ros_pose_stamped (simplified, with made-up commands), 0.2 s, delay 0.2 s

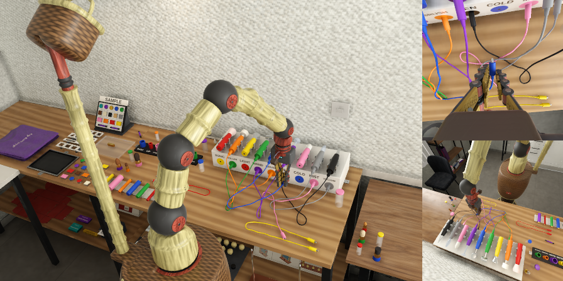R 592 -191 128, -1 1 -100, -7 -100 -1, 12. Base. Camera -702 -671 1319, 70 44 -57, 46 -88 -11
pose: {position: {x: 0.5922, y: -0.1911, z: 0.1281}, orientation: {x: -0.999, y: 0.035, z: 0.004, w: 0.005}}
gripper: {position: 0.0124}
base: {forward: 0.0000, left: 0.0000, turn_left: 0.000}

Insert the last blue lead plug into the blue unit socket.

pose: {position: {x: 0.6667, y: -0.2207, z: 0.0695}, orientation: {x: -1.000, y: -0.007, z: -0.005, w: 0.002}}
gripper: {position: 0.0005}
base: {forward: -0.0001, left: 0.0000, turn_left: 0.000}
